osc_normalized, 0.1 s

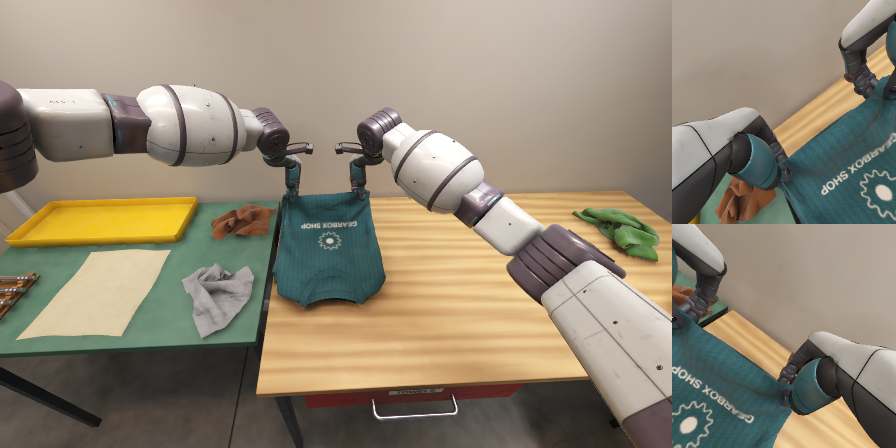R 879 -74 1003, -16 -2 -99, 98 12 -16, 3, tips 15 52 152, 30 73 153, 7 78 154. L 869 132 1003, -17 0 -99, -98 6 17, 2, tips 23 -52 153, 24 -75 155, 6 -73 153. Base. Head 0 41. Camera 165 -1 1508, 75 0 -66, 0 -100 0

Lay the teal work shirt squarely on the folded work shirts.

[0.035, -0.001, -0.039, 0.002, 0.014, 0.001, 1.00, 0.000, 0.000, 0.000, 0.000, 0.000, 0.000, 0.000, 0.000, 0.000, 0.030, 0.001, -0.041, 0.005, 0.014, -0.001, 0.99, 0.000, 0.000, 0.000, 0.000, 0.000, 0.000, 0.000, 0.000, 0.000, 0.000, 0.000, 0.000, 0.000, 0.000]
